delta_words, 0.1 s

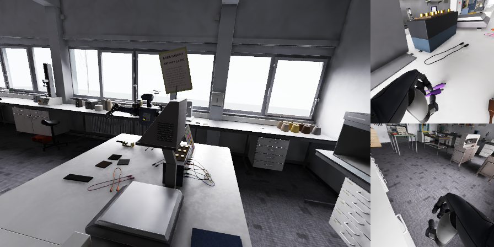R -991 539 2035, 25 88 -41, -93 10 -35, 6, tips 17 32 107, 18 63 108, 6 43 74, -10 40 66, -21 39 60. L -185 730 1687, -33 88 -33, -70 0 71, 0, tips 17 -35 106, 18 -57 108, 6 -44 65, -10 -41 58, -22 -40 53. Base. Camera 761, 2 25 97, 100 -7 0

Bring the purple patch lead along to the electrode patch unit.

R right 0 open 1t500500500i500500500m500501500r500500500l500500500 L left 4 up 19 away 6 tipnear 1 close 1t501492496i502508495m500500498r500500499l500500499
